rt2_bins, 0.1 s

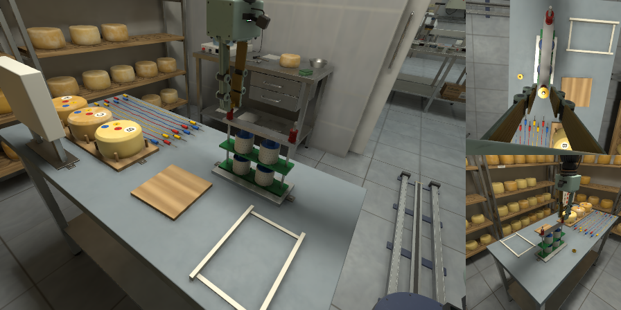R 889 187 248, 0 0 -100, 6 100 0, 38. Base. Camera 529 717 496, 45 -70 -56, -82 -57 6

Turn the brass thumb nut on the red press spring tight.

0 128 128 128 128 128 128 222 128 128 128
